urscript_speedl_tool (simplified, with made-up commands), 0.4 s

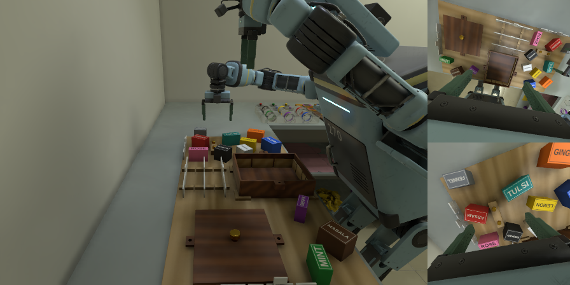R 22 353 1132, 2 100 -4, 100 -2 -5, 110. L 98 74 783, 0 100 0, -4 0 100, 110. Base. Camera 511, 1 39 92, 100 -2 0

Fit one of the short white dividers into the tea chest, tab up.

right: speedl(in_tool([-0.025, -0.020, -0.002, 0.03, 0.10, -0.18]), a=5)
right: rq_move(0)
left: speedl(in_tool([0.000, 0.000, 0.000, 0.00, 0.00, 0.00]), a=5)
left: rq_move(0)
set_base([0.000, 0.000, 0.000])
